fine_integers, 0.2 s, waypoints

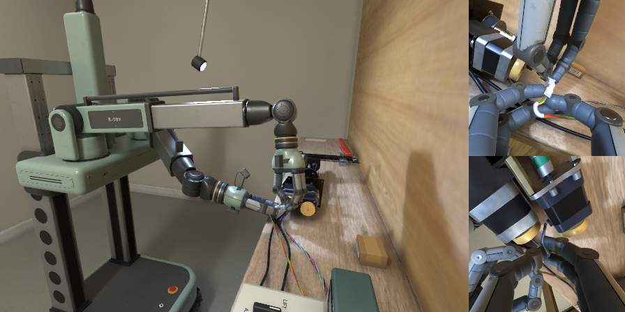R 757 -214 916, 13 -24 -96, 87 -44 23, 0, tips 0 -2 144, 12 0 145, -12 2 145. L 731 -226 897, 97 5 -23, 14 -91 38, 0, tips 0 7 128, 12 -9 132, -12 3 128. Camera 813 -854 1224, -30 92 -27, 95 31 0
75729,-21431,91616,24533,14746,-171,0,0,-248,14376,1151,-13,14533,-1151,158,14502,73105,-22582,89677,22524,5209,17936,0,0,683,12847,1151,-904,13169,-1152,283,12803

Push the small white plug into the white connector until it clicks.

75785,-21382,91667,24608,14222,490,0,0,1399,13374,1152,-1335,13796,-1151,-1194,13853,72963,-22545,89570,22643,5674,17998,0,0,138,12502,1151,0,12716,-1151,424,12725
